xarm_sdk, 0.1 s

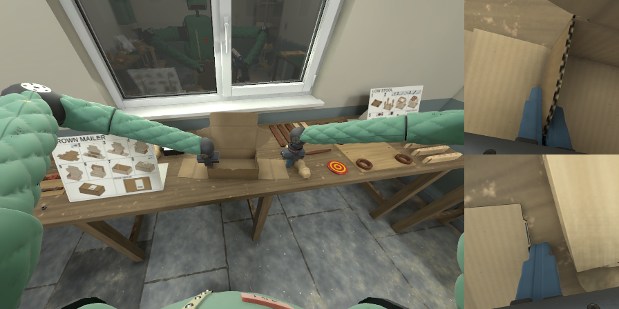R 745 -321 12, 0 1 -100, 9 -100 -1, 0. L 754 122 18, 39 0 -92, 0 -100 0, 2. Base. Head 0 43. Camera 146 -2 665, 73 0 -69, 0 -100 0
right.set_servo_cartesian([744.6, -320.7, 12.0, -179.7, -0.2, 5.1])
right.set_gripper_position(0)
left.set_servo_cartesian([753.9, 121.5, 18.0, 179.9, -23.1, 0.1])
left.set_gripper_position(19)
base.move(0.0, 0.0, 0.0)
head.move(0.0, 42.9)

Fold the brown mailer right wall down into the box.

right.set_servo_cartesian([744.7, -320.2, 9.3, -179.7, -0.2, 5.1])
left.set_servo_cartesian([754.2, 121.9, 12.9, 180.0, -23.9, 0.3])
left.set_gripper_position(5)
base.move(0.0, 0.1, 0.0)
